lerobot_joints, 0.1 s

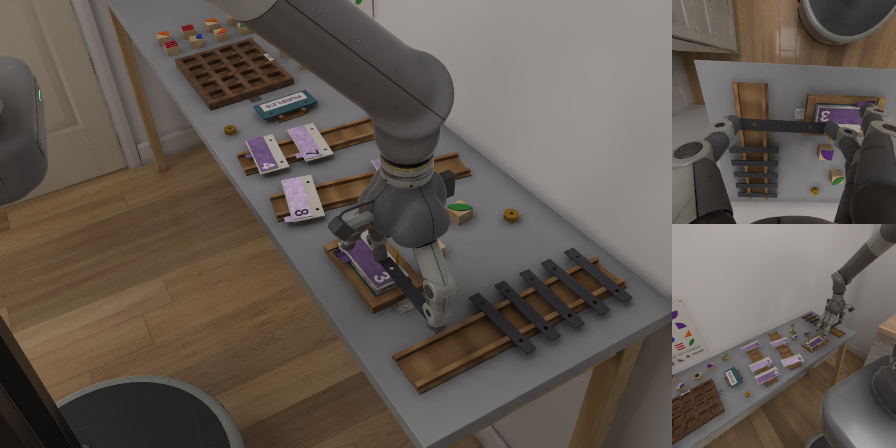R joints 55 52 32 94 -49 52 -117, 557 -307 101, 0 1 -100, -11 99 1, 114, tips 0 -71 176, 30 105 172, 0 66 179, -30 101 173. Torso joints 886. Camera 297 -844 723, 23 72 -66, 93 -36 -7
{"j1.pos": 54.7, "j2.pos": 51.5, "j3.pos": 31.5, "j4.pos": 94.4, "j5.pos": -48.6, "j6.pos": 52.0, "j7.pos": -117.3, "grip.pos": 75, "thumb_x.pos": 0.0, "thumb_y.pos": -71.5, "thumb_z.pos": 176.4, "index_x.pos": 30.3, "index_y.pos": 104.9, "index_z.pos": 171.7, "middle_x.pos": 0.0, "middle_y.pos": 65.9, "middle_z.pos": 178.7, "ring_x.pos": -30.3, "ring_y.pos": 100.7, "ring_z.pos": 173.3, "t1.pos": 885.6}

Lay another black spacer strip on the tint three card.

{"j1.pos": 51.3, "j2.pos": 50.3, "j3.pos": 32.5, "j4.pos": 98.3, "j5.pos": -49.0, "j6.pos": 50.0, "j7.pos": -110.8, "grip.pos": 65, "thumb_x.pos": 0.0, "thumb_y.pos": -57.2, "thumb_z.pos": 177.4, "index_x.pos": 30.3, "index_y.pos": 99.9, "index_z.pos": 174.7, "middle_x.pos": 0.0, "middle_y.pos": 44.0, "middle_z.pos": 178.7, "ring_x.pos": -30.3, "ring_y.pos": 94.7, "ring_z.pos": 176.2, "t1.pos": 886.7}
